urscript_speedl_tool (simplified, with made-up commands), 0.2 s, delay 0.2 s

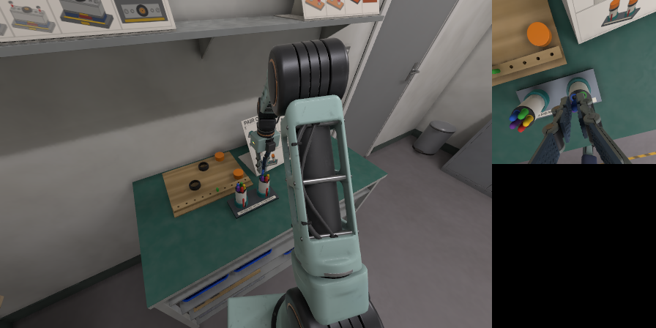R 70 564 568, -1 100 1, 89 1 45, 11. Base. Camera 735, 0 69 72, 100 0 0

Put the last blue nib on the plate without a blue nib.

speedl(in_tool([0.004, -0.001, 0.024, 0.04, 0.02, 0.05]), a=5)
rq_move(242)
set_base([0.000, 0.000, 0.00])
